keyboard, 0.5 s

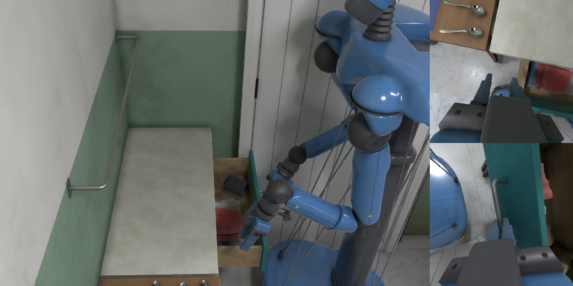R 234 1325 1327, -52 79 -32, -83 -56 -4, 10. L 115 1143 957, -41 91 -8, -7 6 100, 41. Base. Camera 2014, 1 62 79, 100 -2 0

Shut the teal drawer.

R> a35 f1 s2 j7 x4
